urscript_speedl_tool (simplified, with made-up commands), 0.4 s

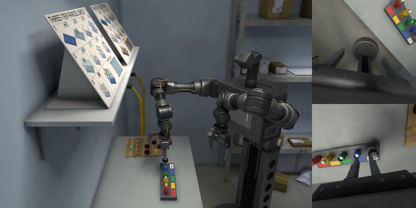R 44 935 1476, 0 100 -1, -6 1 100, 28. L 316 774 1249, 0 100 0, -50 0 87, 110. Base. Camera 1060, 0 37 93, 100 1 0

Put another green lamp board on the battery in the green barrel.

right: speedl(in_tool([-0.005, 0.247, 0.002, 0.00, 0.00, 0.00]), a=5)
right: rq_move(190)
left: speedl(in_tool([0.000, 0.000, 0.000, 0.00, 0.00, 0.00]), a=5)
left: rq_move(0)
set_base([0.000, 0.000, 0.000])
